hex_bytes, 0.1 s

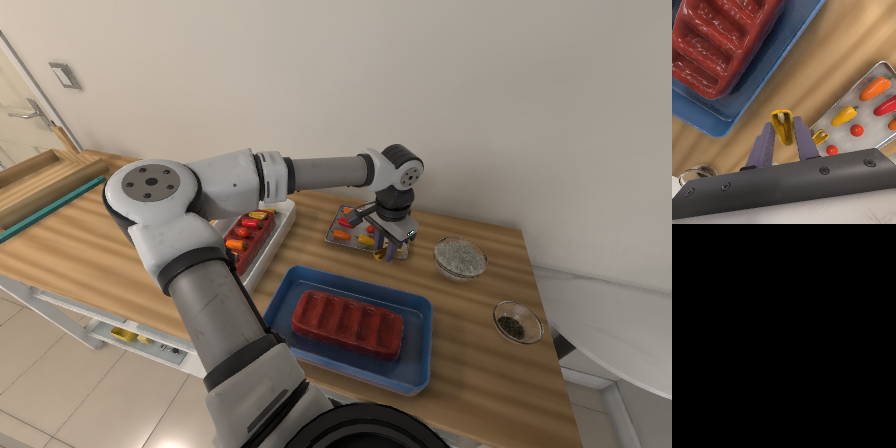R 113 472 414, 0 100 0, -57 0 82, 27. Base. Head 16 43. Camera 561, 0 68 73, 100 0 0

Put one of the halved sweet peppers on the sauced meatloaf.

8D27308038067FD6F3C49800800800800800
